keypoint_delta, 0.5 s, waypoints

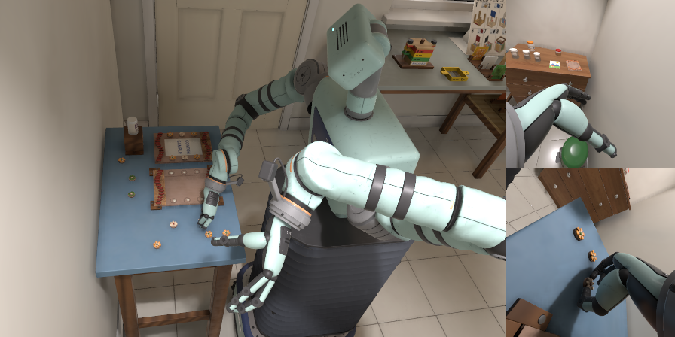R -21 1024 771, -36 93 0, -2 -1 -100, 9, tips 14 24 90, 15 54 91, 5 37 58. L 33 544 320, -83 55 -12, -32 -28 91, 81, tips 13 10 103, 18 -89 104, 3 -89 105. Base. Camera 1023, 10 71 70, 99 -13 0

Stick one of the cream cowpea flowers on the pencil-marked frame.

R496480505500500494501500503t500501500i500497499m500500497 L500500500499501500499500499
